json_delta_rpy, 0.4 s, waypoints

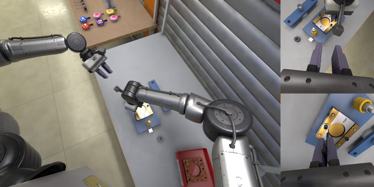R 372 176 156, 0 -1 -100, 98 17 0, 5. L 399 346 292, 0 -71 -71, -100 0 0, 24. Base. Head 33 66. Camera 210 32 797, 34 22 -91, 54 -84 0

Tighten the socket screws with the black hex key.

{"right": {"position": {"x": -6.8, "y": 4.0, "z": -1.2}, "rotation": {"roll": 0.3, "pitch": 0.0, "yaw": 5.9}, "grip": 0.00}, "left": {"position": {"x": 0.4, "y": -0.1, "z": 0.0}}, "base": {"forward": -0.1, "left": 0.0, "turn_left": 0.0}, "head": {"pan": -0.1, "tilt": 0.0}}
